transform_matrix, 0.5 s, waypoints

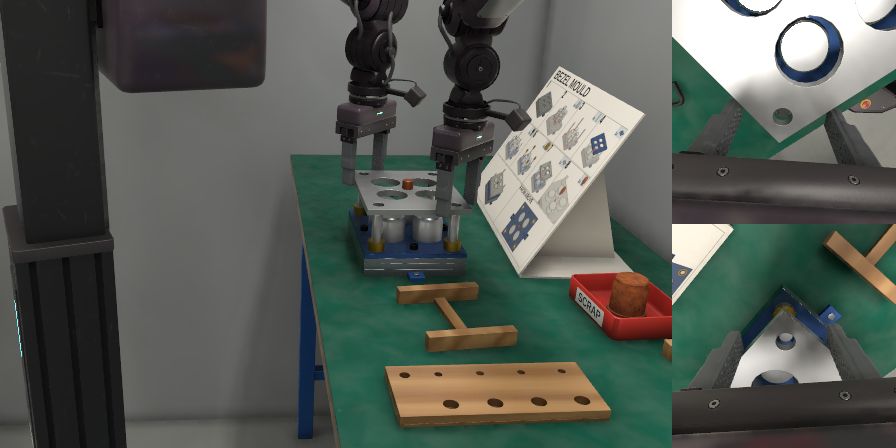R 463 -54 114, -1 -1 -100, -90 -44 2, 75. L 403 138 113, -1 1 -100, -90 -44 0, 75. Base. Camera -192 -938 488, 42 83 -36, 90 -44 4
right matrix: 0.445 -0.895 -0.013 0.463 -0.896 -0.445 -0.014 -0.054 0.007 0.018 -1.000 0.114; gripper: 0.075
left matrix: 0.445 -0.896 -0.008 0.403 -0.896 -0.445 0.007 0.138 -0.010 0.003 -1.000 0.113; gripper: 0.075
base: 0.000 0.000 0.000

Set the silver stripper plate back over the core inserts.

right matrix: 0.453 -0.891 -0.028 0.458 -0.891 -0.453 0.031 -0.038 -0.041 0.011 -0.999 0.111; gripper: 0.069
left matrix: 0.439 -0.898 0.018 0.407 -0.898 -0.439 -0.033 0.124 0.038 -0.002 -0.999 0.111; gripper: 0.069
